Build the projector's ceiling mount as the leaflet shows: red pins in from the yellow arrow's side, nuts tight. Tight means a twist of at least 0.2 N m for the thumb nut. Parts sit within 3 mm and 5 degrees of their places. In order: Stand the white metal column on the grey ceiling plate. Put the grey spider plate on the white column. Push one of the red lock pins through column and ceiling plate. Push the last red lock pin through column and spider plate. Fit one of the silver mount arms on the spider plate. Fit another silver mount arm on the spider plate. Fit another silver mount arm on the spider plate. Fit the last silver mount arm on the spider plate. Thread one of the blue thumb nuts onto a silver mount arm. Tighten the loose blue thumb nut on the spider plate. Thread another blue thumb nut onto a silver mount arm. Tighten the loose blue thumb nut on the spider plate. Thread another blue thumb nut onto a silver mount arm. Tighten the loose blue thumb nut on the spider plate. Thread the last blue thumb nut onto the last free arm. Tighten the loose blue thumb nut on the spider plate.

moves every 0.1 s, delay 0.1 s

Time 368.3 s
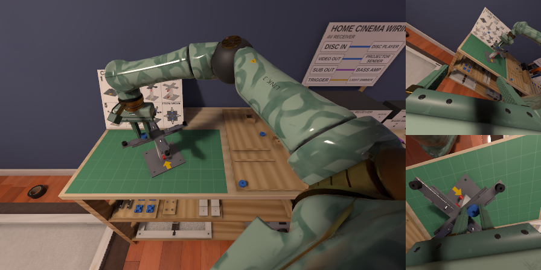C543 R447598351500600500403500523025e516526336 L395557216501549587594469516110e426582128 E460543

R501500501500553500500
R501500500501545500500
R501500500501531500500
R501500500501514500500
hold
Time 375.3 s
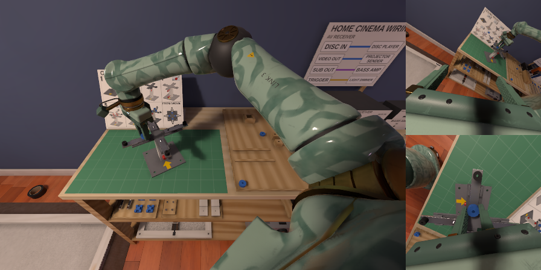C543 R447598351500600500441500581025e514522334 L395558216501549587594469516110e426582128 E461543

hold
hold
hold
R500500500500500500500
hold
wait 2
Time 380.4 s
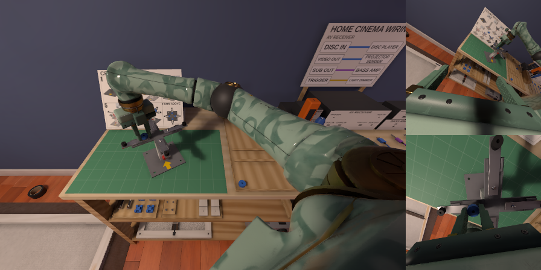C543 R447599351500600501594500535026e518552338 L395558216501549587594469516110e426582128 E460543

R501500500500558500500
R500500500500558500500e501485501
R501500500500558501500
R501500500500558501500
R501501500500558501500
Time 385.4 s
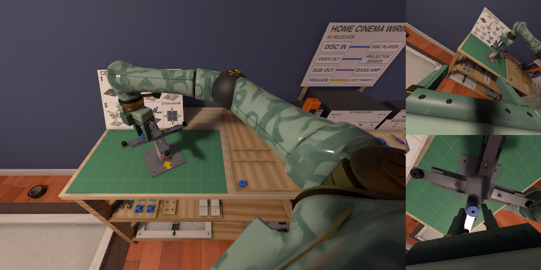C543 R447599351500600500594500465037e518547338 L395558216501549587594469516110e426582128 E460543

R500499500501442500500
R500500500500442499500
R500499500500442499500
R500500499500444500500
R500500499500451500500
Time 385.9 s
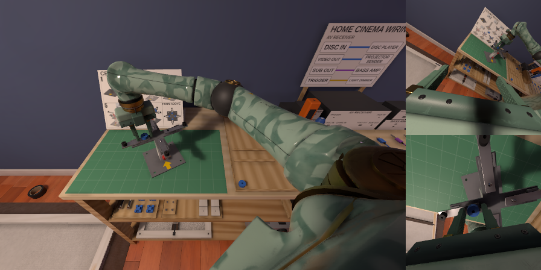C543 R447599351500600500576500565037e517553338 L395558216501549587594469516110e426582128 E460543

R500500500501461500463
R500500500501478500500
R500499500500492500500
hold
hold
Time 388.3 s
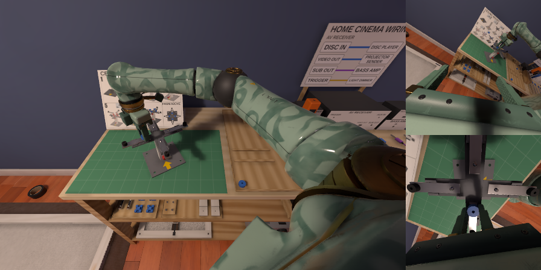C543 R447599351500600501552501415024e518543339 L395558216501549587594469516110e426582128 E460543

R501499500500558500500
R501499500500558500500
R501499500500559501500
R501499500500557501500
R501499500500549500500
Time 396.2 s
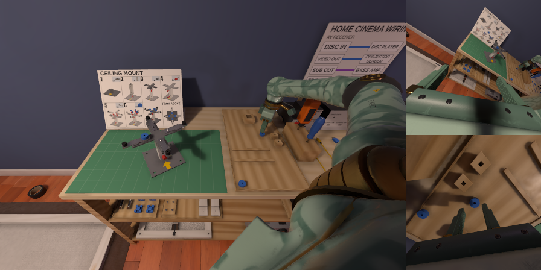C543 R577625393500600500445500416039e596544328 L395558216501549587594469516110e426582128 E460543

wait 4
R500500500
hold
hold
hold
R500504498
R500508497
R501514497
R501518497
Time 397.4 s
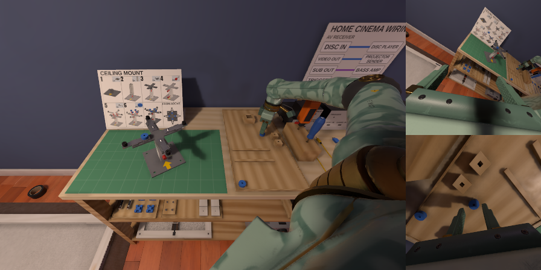C543 R577630392500600500445500416039e595545328 L395558216501549587594469516110e426582128 E460543

R501516497
R500510499
R500505500
hold
R500500499
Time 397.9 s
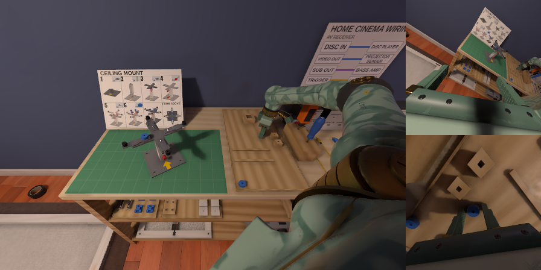C543 R577634391500600500445500416039e594546329 L395558216501549587594469516110e426582128 E460543

R500499499499500500461
hold
hold
hold
hold
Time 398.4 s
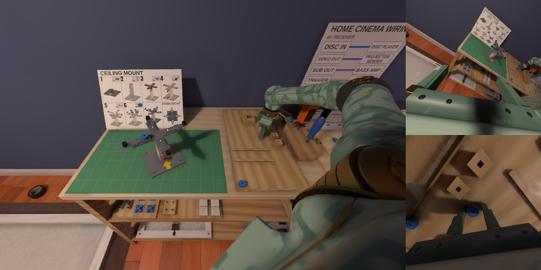C543 R577634391500600500445500416039e594546329 L395558216501549587594469516110e426582128 E460543

hold
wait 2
R500499500
R500496500
R500491500
R500485500
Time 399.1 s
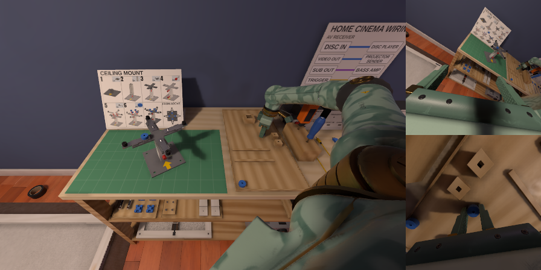C543 R578632391500600500445500416026e594546328 L395558216501549587594469516110e426582127 E460543

R500481500
R500483499
R500488500
R500494500
R500498500
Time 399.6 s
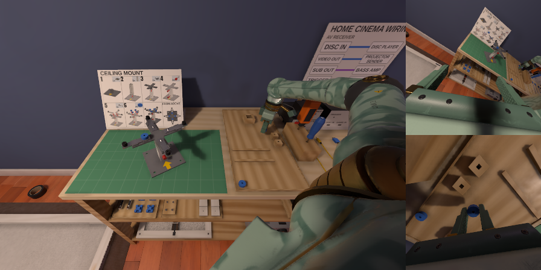C543 R577625391500600500445500416026e597545327 L395558216501549587594469516110e426582128 E460543

hold
hold
R496497498502498500500
R490493496504495499500
R482486493507490498500
R473480491510483497500
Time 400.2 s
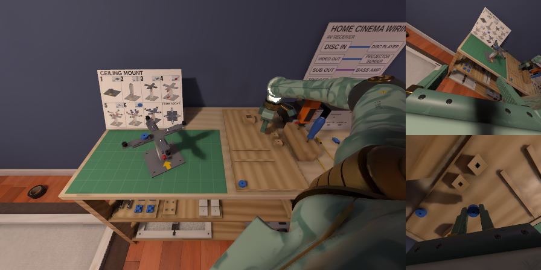C543 R573622390502600505452506413026e600544324 L395558216501549587594469516110e426582127 E460543

R463474487513474496500
R456470485515467494500
R452469485515462493500
R450470485513459491500
R450474486512457490500
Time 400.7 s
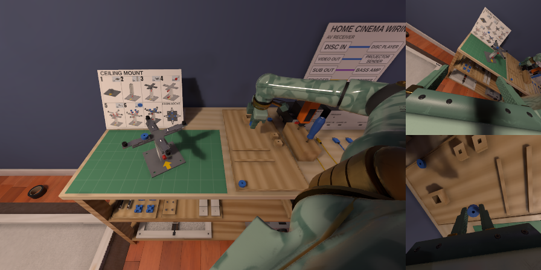C543 R550607383501595532512532406026e604544320 L395558216501549587594469516110e426582128 E460543

R450476488511457489500
R450479488509457488500
R449480489508456487500
R449483490506455486500
R449484490505456486500e473487521
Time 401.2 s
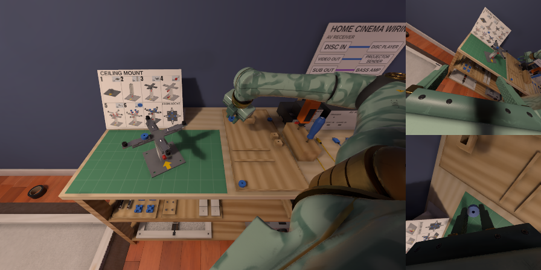C543 R526596378492589544577534445026e596541328 L395558216501549587594469516110e426582128 E460543

R448487490504456486500
R448488491504456485500
R448491492502456485500
R447492493500456485500
R446493493499456485500
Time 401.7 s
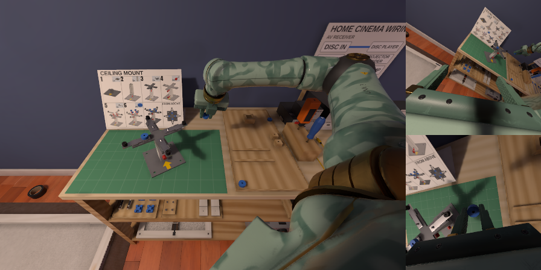C543 R495590373483592536595506530026e575534339 L395558216501549587594469516110e426582128 E460543

R445494493498456485500e444490514
R443495493495457485500e438490510
R442495493493458485500e432493505
R441495492492461486500
R443495492491465487500
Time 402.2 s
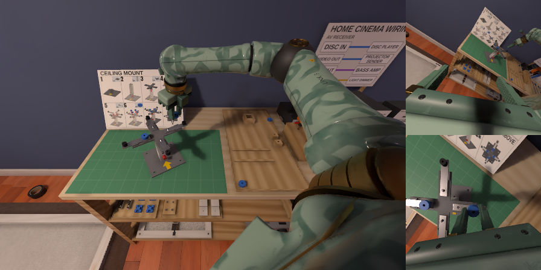C543 R468588370488598516552493585026e540531343 L395558216501549587594469516110e426582127 E460543

R454503493491473489500
R467513495493482492500
R483516498496491496500
R495514500
R502508501
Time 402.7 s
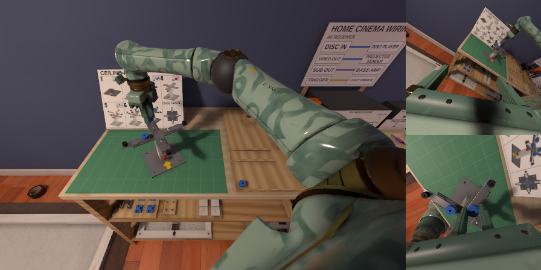C543 R450592367500600500518500598026e516536337 L395558216501549587594469516110e426582127 E460543

R502503501
hold
hold
hold
R501499500
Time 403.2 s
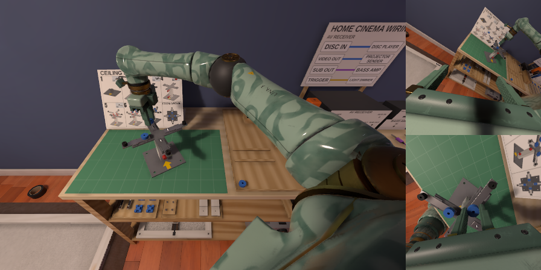C543 R450594367500600500518500598026e516537337 L395558216501549587594469516110e426582128 E460543

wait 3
R501501500
R502502499500499500500
R503504499
R503505499
R503505499500500499500
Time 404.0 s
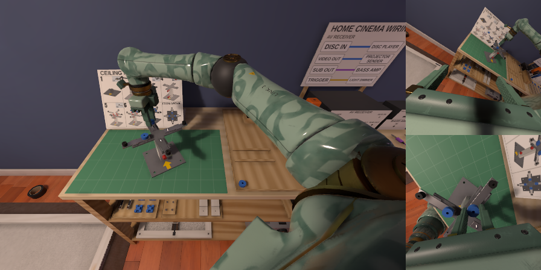C543 R451596367500600500517500599026e517537338 L395558216501549587594469516110e426582128 E460543

R502505499
R502505498
R502504499
R501504500
R501505500
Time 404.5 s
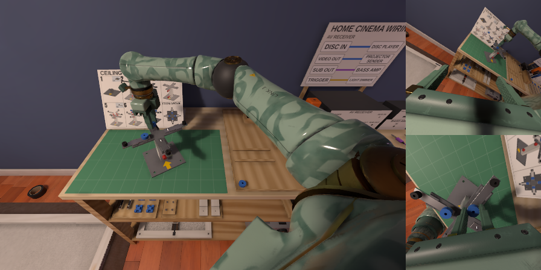C543 R451598367500600500517500599026e518539338 L395558216501549587594469516110e426582128 E460543

R500505499
R500500500
hold
hold
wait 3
R500499499500515500500
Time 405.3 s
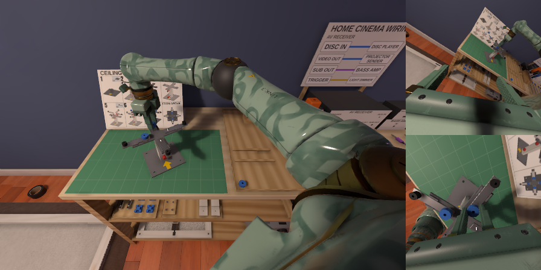C543 R451598367500600500519500598026e517539338 L395558216501549587594469516110e426582128 E460543

R500499499500531500500
R500500499501544500500
R500500499501552501500e499491500
R500500500500557501500
R500500500500558501500
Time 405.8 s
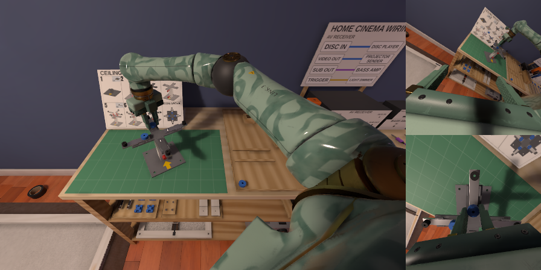C543 R451598367500600500589500546026e517535338 L395557216501549587594469516110e426582128 E460543

R500500500500558500500e497489497
R500500500500558500500
R500500500500557500500
R500500500501557501500
R501500500501557501500
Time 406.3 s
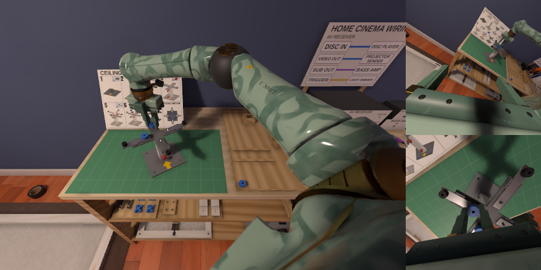C543 R451598366500600500584500446026e516531336 L395557216501549587594469516110e426582128 E460543

R501500500500558500500e500498499
R500500500500558500500e501503500
R500500500500558500500
R500500500500558501500e500499500
R500500500501558501500
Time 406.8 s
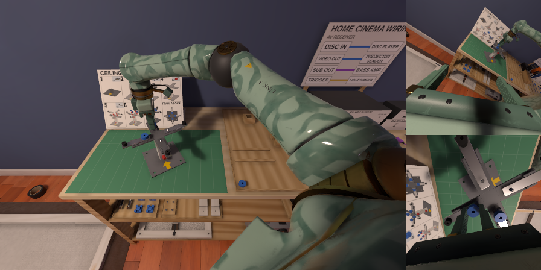C543 R451598367500600500504500400026e515530336 L395558216501549587594469516110e426582128 E460543

R500500500501557501500e501500501
R500500500500557500500
R500500500500558501500e501502501
R500500500501558501500
R500500500500558501500e501499500
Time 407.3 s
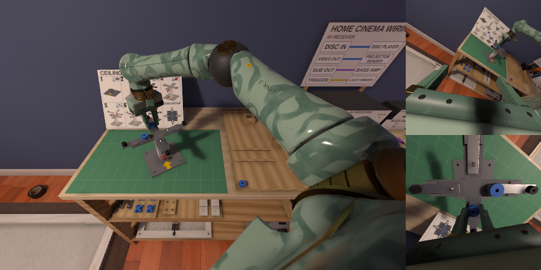C543 R451598367500600500415500448026e516530336 L395558216501549587594469516110e426582128 E460543

R500500500500558501500e499501501
R500500500500557500500e501502500
R500500500500557501500e501501501
R500500500500558501500e501502501
R500500500500557501500
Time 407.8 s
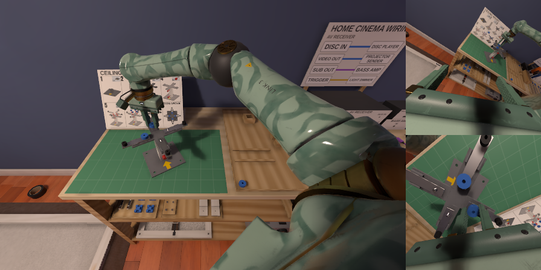C543 R451598367500600500413500549026e516530336 L395558216501549587594469516110e426582128 E460543

R500500500500549501500
R500500500501538500500
R500500500501522500500
hold
hold
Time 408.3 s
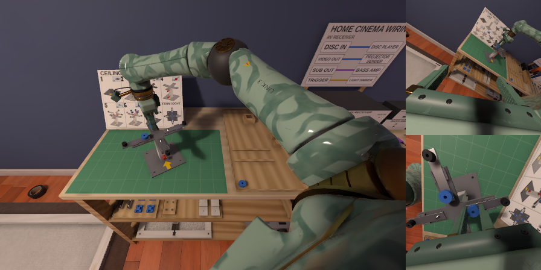C543 R451598367501600500453500588026e515529336 L395558216501549587594469516110e426582128 E460543

R500500500
R500500500500500500511
hold
R500500500500498500500
R500499500500485500500
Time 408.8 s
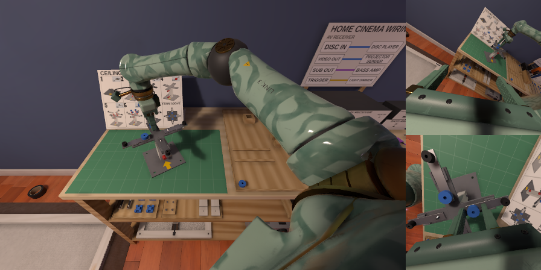C543 R451599367501600500452500588037e515529336 L395558216501549587594469516110e426582128 E460543

R500499500500470500500
R500499500500456500500
R501500500500447500500
R501500499500443500500
R500500499500442500500
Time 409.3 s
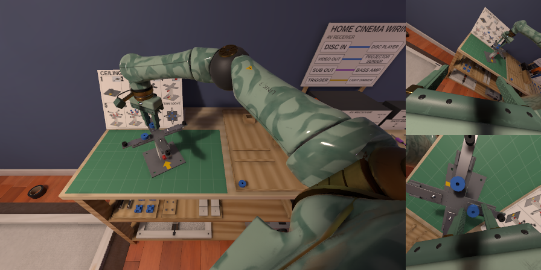C543 R451599367500600500403500526037e516534337 L395558216501549587594469516110e426582128 E460543

R500500500500442500500
R500500500500442500500e502506501
R500499499500442500500
R500499499501442499500
R500500500501442499500
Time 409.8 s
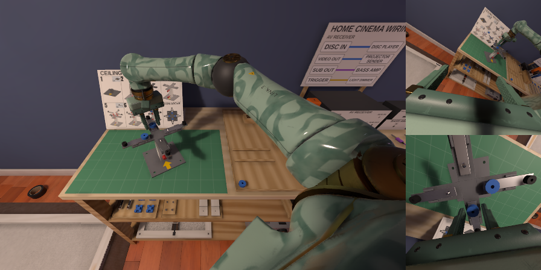C543 R451598366500600500431500428037e517538338 L395558216501549587594469516110e426582128 E460543

R500500500500442499500
R501500500500442500500
R500500499500442500500
R500499500500442499500
R500500500500442499500
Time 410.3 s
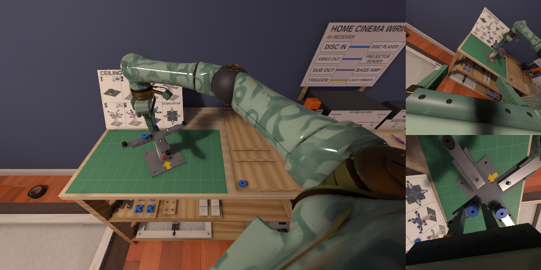C543 R451598367500600500530500405037e517544338 L395558216501549587594469516110e426582128 E460543

R500500499500442500500e501506500
R500500500500442500500
R501499500501442500500
R500500499500442500500
R500499500500442500500
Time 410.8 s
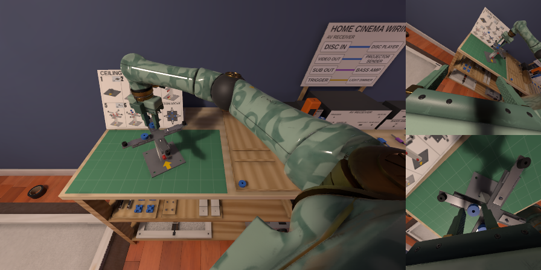C543 R451598367500600500598500480037e517548338 L395558216501549587594469516110e426582128 E460543

R500500500500442500500
R500500500501442500500
R500500499501444500500
R500499499500451500500e500503500
R501500500500461500463
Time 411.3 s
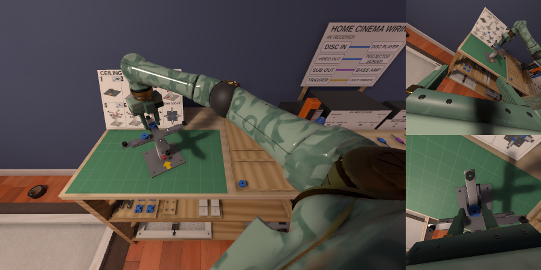C543 R451598366500600500563500577037e517552337 L395557216501549587594469516110e426582127 E460543

R501500501500478500500
hold
hold
R500500499501503500500
R500500500501515500500
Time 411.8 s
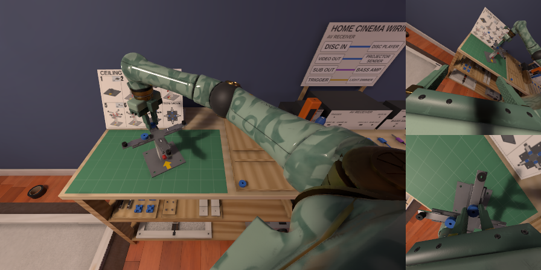C543 R451598366500600500554500584024e517552337 L395557216501549587594469516110e426582128 E460543

R500500500500530500500
R501500500500544500500
R501500500500553500500
R501500500500557500500
R500500499500558500500
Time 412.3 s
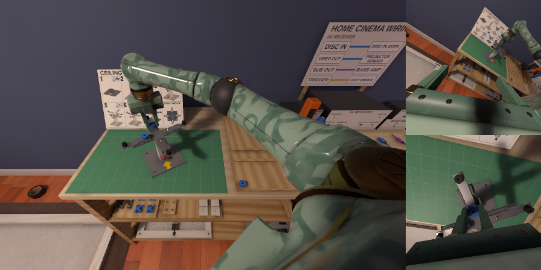C543 R451598367500600500600499509024e517549338 L395557216501549587594469516110e426582128 E460543

R500500499500559501500
R500500500500559501500
R500500500500558501500e501489501
R500500500500558501500
R500500500500559501500
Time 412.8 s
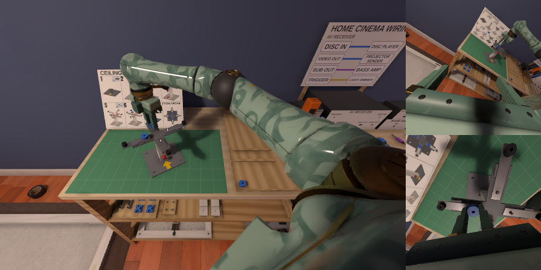C543 R451598367501600501564500423024e517545338 L395558216501549587594469516110e426582128 E460543

R500500500500559501500
R500500500500558501500
R500500500500558501500
R500500500500559501500
R500500500500559501500e500488500
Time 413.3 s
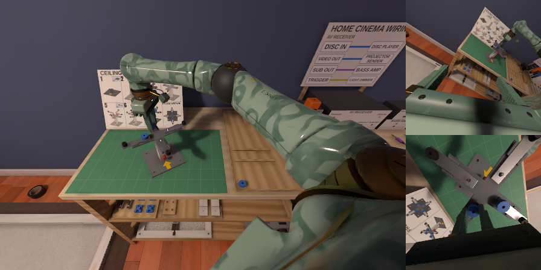C543 R451598366500600500462500407024e517541338 L395558216501549587594469516110e426582128 E460543

R500500500500559500500
R500500500501558500500
R501500500501558500500
R501500500500559501500
R500500500500559501500
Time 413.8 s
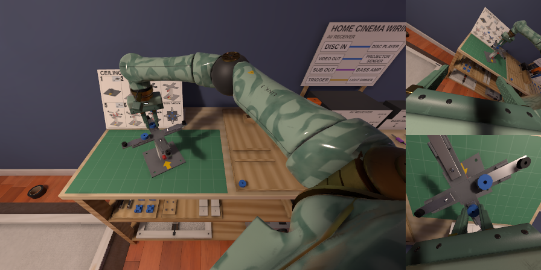C543 R451598366500600500401500490024e517535338 L395557216501549587594469516110e426582128 E460543

R500500500500558500500e497487496
R500500500500558500500
R501500500501557501500
R501500500501550500500
R500500501500539500500
